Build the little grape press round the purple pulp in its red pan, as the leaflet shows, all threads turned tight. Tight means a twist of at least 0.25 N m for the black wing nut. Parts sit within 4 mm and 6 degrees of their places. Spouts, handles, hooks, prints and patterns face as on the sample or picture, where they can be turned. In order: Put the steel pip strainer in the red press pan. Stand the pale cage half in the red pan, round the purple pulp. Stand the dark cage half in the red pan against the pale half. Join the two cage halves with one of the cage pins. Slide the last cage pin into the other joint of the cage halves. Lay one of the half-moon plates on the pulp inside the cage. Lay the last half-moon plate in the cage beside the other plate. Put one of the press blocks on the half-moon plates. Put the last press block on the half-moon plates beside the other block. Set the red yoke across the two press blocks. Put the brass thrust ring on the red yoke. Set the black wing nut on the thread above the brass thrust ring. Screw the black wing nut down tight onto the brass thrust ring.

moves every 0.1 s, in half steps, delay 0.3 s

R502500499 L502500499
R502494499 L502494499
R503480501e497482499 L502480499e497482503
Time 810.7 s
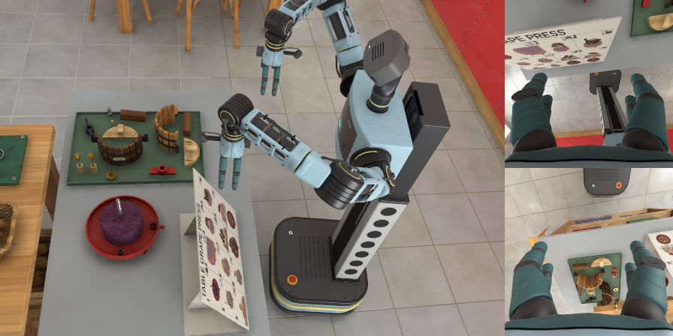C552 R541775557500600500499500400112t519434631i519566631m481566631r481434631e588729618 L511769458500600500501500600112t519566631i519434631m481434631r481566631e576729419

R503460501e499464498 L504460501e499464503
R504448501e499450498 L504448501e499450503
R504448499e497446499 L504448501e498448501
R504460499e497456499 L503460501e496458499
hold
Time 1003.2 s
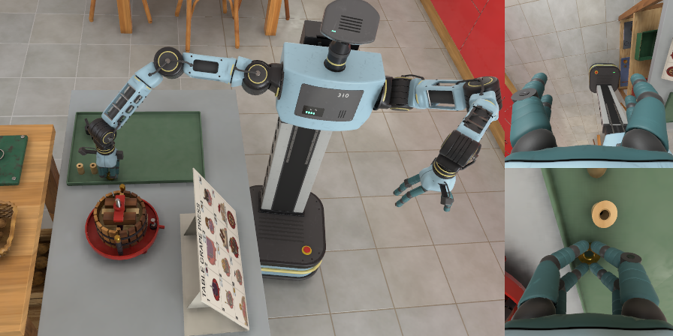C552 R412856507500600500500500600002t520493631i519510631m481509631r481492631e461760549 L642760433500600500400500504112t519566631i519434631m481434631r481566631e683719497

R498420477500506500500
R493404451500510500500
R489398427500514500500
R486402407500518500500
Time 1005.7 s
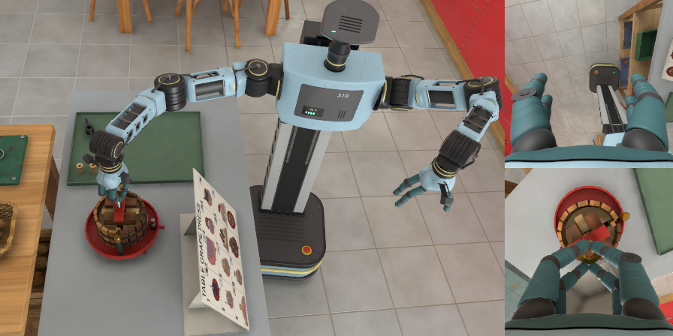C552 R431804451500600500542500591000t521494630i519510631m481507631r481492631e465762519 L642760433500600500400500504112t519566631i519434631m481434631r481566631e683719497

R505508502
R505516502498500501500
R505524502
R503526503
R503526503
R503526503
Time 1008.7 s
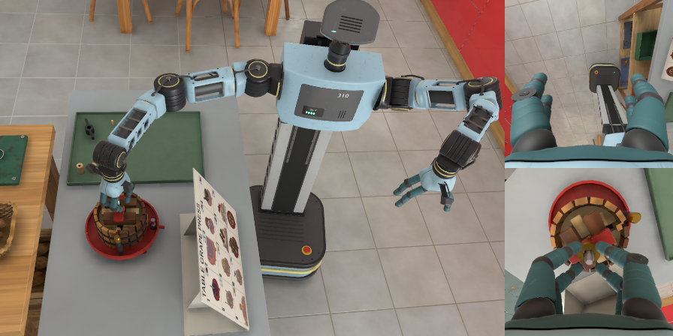C552 R432813451500600499542501591020t519482631i519518631m481518631r481482631e464764521 L642760433500600500400500504112t519566631i519434631m481434631r481566631e683719497

R503372503
R503396503
R503424503
R503456503
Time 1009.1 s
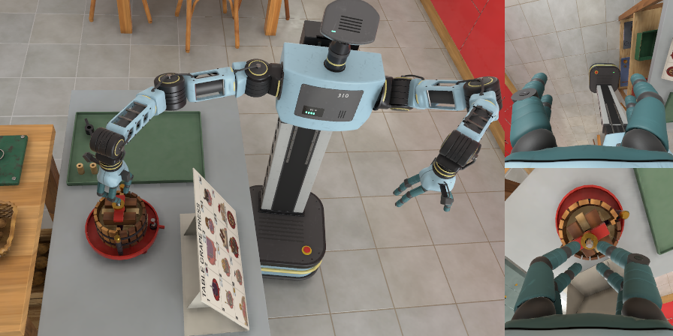C552 R432796451500600499542501591022t519481631i519519631m481519631r481481631e466760517 L642760433500600500400500504112t519566631i519434631m481434631r481566631e683719497

hold
hold
hold
hold
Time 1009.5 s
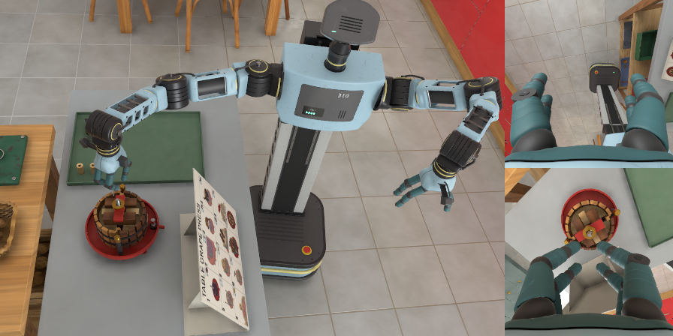C552 R432785451500600499542501591022t519481631i519519631m481519631r481481631e467757514 L642760433500600500400500504112t519566631i519434631m481434631r481566631e683719497

R501498504
R489504510500504500500
R458520532497510503500
R411546566496520508500e480504552
R362578613495530515500 Le497500497
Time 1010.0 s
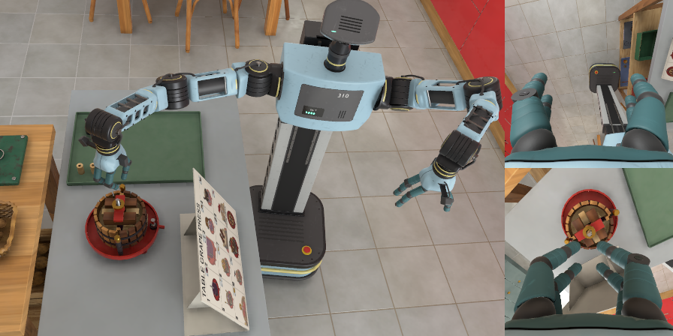C552 R432785451500600499542501591022t519481631i519519631m481519631r481481631e467757514 L642760433500600500400500504112t519566631i519434631m481434631r481566631e683719497

R323608669494542519500e467518616
R306634730495550521500e469522647
R309652787497556522500e481524666 Le497504497
R337662830500558523500e499530675
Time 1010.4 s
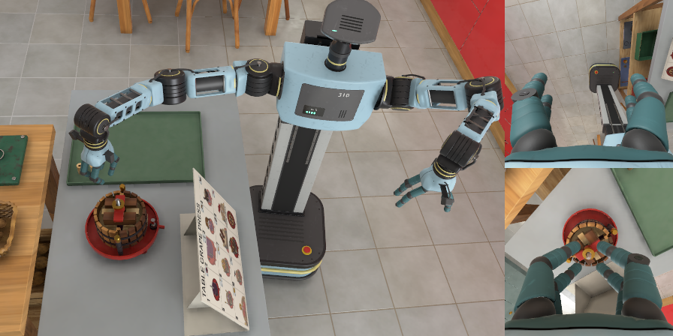C552 R413795465494600498555505584022t519481631i519519631m481519631r481481631e463759525 L642760433500600500400500504112t519566631i519434631m481434631r481566631e683719497

R380668848501556521500e512538670
R430664839503550516500e525540654
R469636795504542511500
R496600727503532509500
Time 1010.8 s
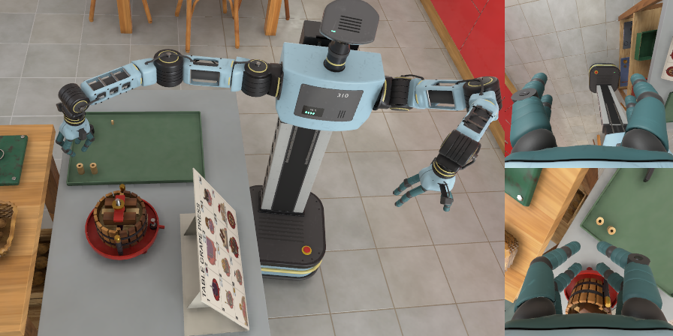C552 R385820513482598501576514563022t519481631i519519631m481519631r481481631e462763551 L642759433500600500400500503112t519566631i519434631m481434631r481566631e683719497

R506560642
R508528571501510504500
hold
R503502509
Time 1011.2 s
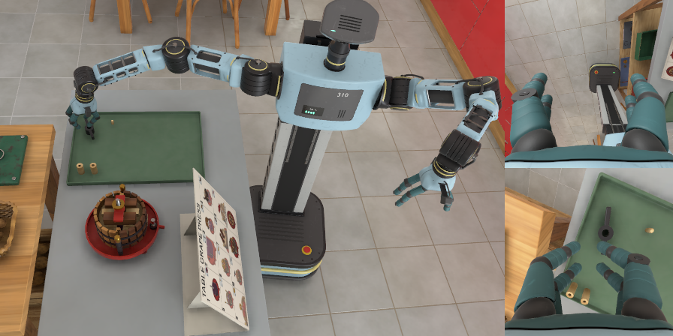C552 R382839553477597506586517548022t519481631i519519631m481519631r481481631e467767569 L642760434500600500400500503112t519566631i519434631m481434631r481566631e683720496

hold
hold
hold
hold
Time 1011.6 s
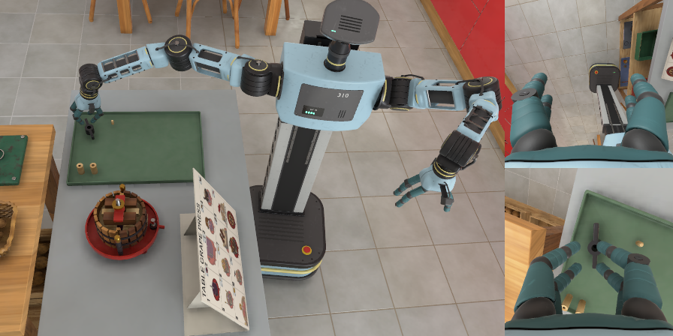C552 R383840556477597507587517546022t519481631i519519631m481519631r481481631e467768570 L642760433500600500400500504112t519566631i519434631m481434631r481566631e683720496

hold
R504514501
R505534502
R508558504502502499500
R506572504
R505568502
